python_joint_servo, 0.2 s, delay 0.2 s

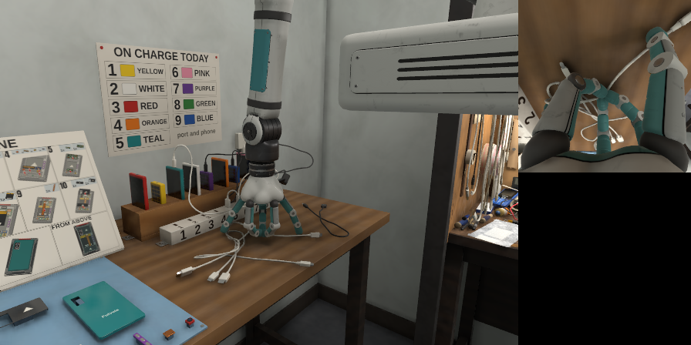R joints 3 59 113 0 8 -133, 482 -19 18, 0 0 -100, -65 76 0, 0, tips 0 -7 134, 89 -29 145, 4 4 135, -6 3 134, -96 -31 142. Torso joints 851. Base. Camera -31 560 354, 65 -72 -23, -74 -67 -1
arm.servo_j([0.047, 1.033, 1.965, -0.002, 0.139, -2.322])
arm.gripper.move(0.000)
arm.move_thumb(0.000, -0.007, 0.134)
arm.move_index(0.089, -0.029, 0.145)
arm.move_middle(0.004, 0.004, 0.135)
arm.move_ring(-0.006, 0.003, 0.134)
arm.move_little(-0.096, -0.031, 0.142)
torso.move(0.851)
base.move(0.000, 0.000, 0.000)

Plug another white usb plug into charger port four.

arm.servo_j([0.045, 1.033, 1.963, -0.002, 0.141, -2.321])
arm.gripper.move(0.007)
arm.move_thumb(0.000, 0.011, 0.116)
arm.move_middle(-0.008, -0.010, 0.119)
arm.move_ring(0.007, -0.010, 0.119)
arm.move_little(-0.096, -0.031, 0.143)
